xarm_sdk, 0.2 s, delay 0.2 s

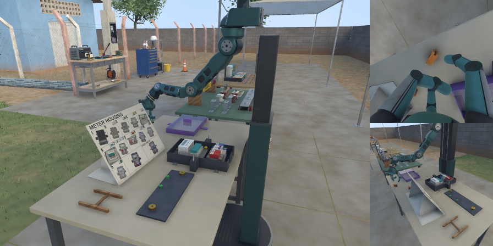R 630 -43 72, 8 6 -99, -80 -59 -10, 56, tips 0 29 107, 35 20 153, -35 20 153. Base. Camera -179 1389 646, 33 -88 -34, -94 -35 0
arm.set_servo_cartesian([630.3, -43.1, 71.7, -174.1, -0.1, -53.5])
arm.set_gripper_position(324)
arm.move_thumb(0.0, 29.4, 106.7)
arm.move_index(34.6, 20.0, 153.0)
arm.move_middle(-34.8, 20.1, 152.8)
base.move(0.0, 0.0, 0.0)

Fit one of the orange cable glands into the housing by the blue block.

arm.set_servo_cartesian([631.9, -43.1, 69.1, -174.2, -0.1, -53.5])
arm.set_gripper_position(315)
arm.move_thumb(0.0, 27.2, 110.8)
arm.move_index(31.6, 18.4, 152.9)
arm.move_middle(-31.9, 18.6, 152.7)
base.move(0.1, 0.0, 0.0)
